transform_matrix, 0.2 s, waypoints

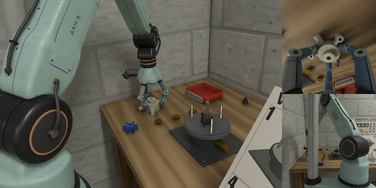R 287 365 29, 0 -1 -100, 78 62 0, 56, tips 0 -36 146, 31 17 146, -31 18 146. Base. Camera 119 -375 421, 16 89 -42, 97 -21 -9
matrix: -0.624 0.781 0.004 0.287 0.781 0.624 -0.007 0.365 -0.008 -0.001 -1.000 0.029; gripper: 0.056; thumb: 0.000 -0.036 0.146; index: 0.031 0.017 0.146; middle: -0.031 0.018 0.146
base: 0.000 0.000 0.000

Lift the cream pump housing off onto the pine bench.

matrix: -0.625 0.781 0.003 0.287 0.781 0.625 0.000 0.365 -0.002 0.003 -1.000 0.028; gripper: 0.063; thumb: 0.000 -0.041 0.146; index: 0.035 0.019 0.146; middle: -0.035 0.020 0.146
